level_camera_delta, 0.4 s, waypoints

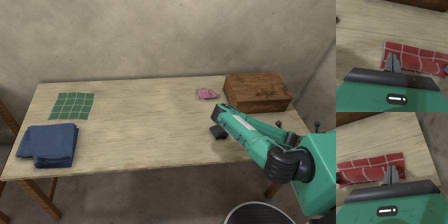R 841 1119 824, -1 79 62, 100 0 3, 2. L 656 1118 822, -3 79 61, 100 -1 5, 2. Base. Camera 1169, 3 74 67, 100 -3 0

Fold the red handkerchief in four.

R500515493504500500498 L500515492504500500498 B500500500
